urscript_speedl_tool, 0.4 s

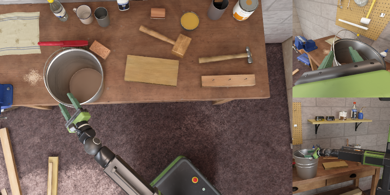R -372 1113 126, -57 30 77, 66 -39 64, 58. Camera 1406, 0 99 13, 100 1 0

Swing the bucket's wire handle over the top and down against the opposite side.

speedl(in_tool([-0.009, -0.036, 0.014, 0.10, -0.07, -0.65]), a=5)
rq_move(105)
